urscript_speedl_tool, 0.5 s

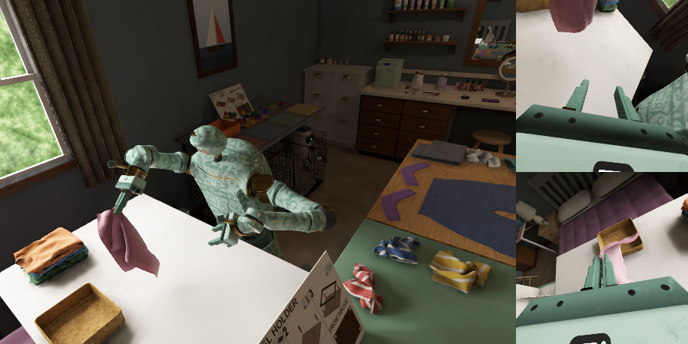R -503 583 824, -36 60 -71, -75 27 61, 4. L -211 756 876, -77 56 31, 16 -31 94, 47. Base. Camera 920, -3 49 87, 100 6 0

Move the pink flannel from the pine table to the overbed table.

speedl(in_tool([0.000, -0.001, 0.000, 0.00, 0.00, 0.00]), a=5) # right
rq_move(249) # right
speedl(in_tool([0.000, 0.000, 0.000, 0.00, 0.00, 0.00]), a=5) # left
rq_move(146) # left
set_base([0.000, -0.034, 0.003])
